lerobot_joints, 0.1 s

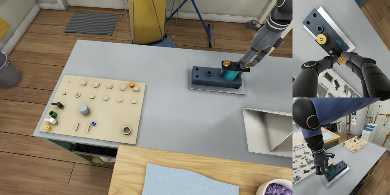R joints 103 -2 -113 68 -73 20 49, 871 157 146, 0 0 -100, -36 93 0, 15, tips 0 -21 176, 15 9 176, -15 23 179. Torso joints 673. Base. Camera 1215 -357 704, -47 11 -88, 26 96 -2
{"j1.pos": 102.8, "j2.pos": -1.7, "j3.pos": -113.4, "j4.pos": 67.6, "j5.pos": -72.6, "j6.pos": 20.3, "j7.pos": 48.6, "grip.pos": 10, "thumb_x.pos": 0.0, "thumb_y.pos": -20.9, "thumb_z.pos": 176.1, "index_x.pos": 15.2, "index_y.pos": 9.3, "index_z.pos": 175.6, "middle_x.pos": -15.2, "middle_y.pos": 23.0, "middle_z.pos": 178.9, "t1.pos": 672.7, "forward.pos": 0.0, "left.pos": 0.0, "turn_left.pos": 0.0}

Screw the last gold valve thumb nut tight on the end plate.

{"j1.pos": 103.7, "j2.pos": -2.0, "j3.pos": -114.1, "j4.pos": 67.4, "j5.pos": -72.2, "j6.pos": 21.2, "j7.pos": 49.1, "grip.pos": 18, "thumb_x.pos": 0.0, "thumb_y.pos": -27.9, "thumb_z.pos": 176.1, "index_x.pos": 15.2, "index_y.pos": 24.3, "index_z.pos": 176.6, "middle_x.pos": -15.2, "middle_y.pos": 28.0, "middle_z.pos": 177.9, "t1.pos": 673.6, "forward.pos": 0.1, "left.pos": 0.0, "turn_left.pos": 0.0}
